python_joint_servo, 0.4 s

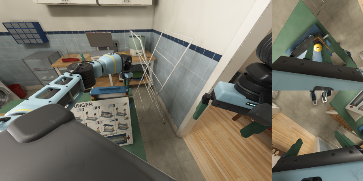R joints 102 29 -62 116 -76 115 -90, 345 -116 1193, 0 0 -100, 0 100 0, 110. L joints 99 33 -96 43 -86 86 -10, 607 384 996, -4 1 -100, -34 -94 0, 25. Torso joints 505. Base. Head 27 40. Camera 104 39 1440, 68 35 -64, 45 -89 0
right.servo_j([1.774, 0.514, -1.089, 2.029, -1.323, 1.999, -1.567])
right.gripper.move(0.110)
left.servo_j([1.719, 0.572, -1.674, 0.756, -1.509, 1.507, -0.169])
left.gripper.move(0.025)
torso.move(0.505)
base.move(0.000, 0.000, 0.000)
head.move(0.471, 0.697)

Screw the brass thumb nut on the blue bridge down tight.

right.servo_j([1.773, 0.515, -1.090, 2.026, -1.325, 1.999, -1.572])
left.servo_j([1.710, 0.562, -1.648, 0.736, -1.520, 1.503, -1.043])
left.gripper.move(0.017)
